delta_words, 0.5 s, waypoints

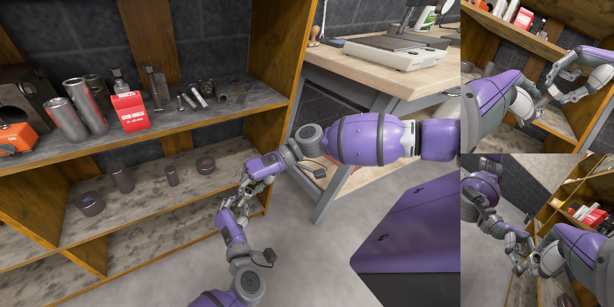R 50 447 329, -36 93 -5, -89 -36 -27, 17, tips 16 23 124, 15 66 125, 6 45 64, -10 42 56. L 30 498 326, 37 33 87, 81 35 -48, 12, tips 15 -32 124, 24 -59 125, 6 -59 124, -10 -43 56. Head -36 42. Camera 1083, 0 67 74, 100 0 0

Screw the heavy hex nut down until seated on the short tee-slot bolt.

R right 1 near 1 tipnear 10 cw 28 tipright 1 close 16t501512498i502488497m500500500r500500500 L up 1 near 1 close 12t504475490i498510496m499511494r500500500
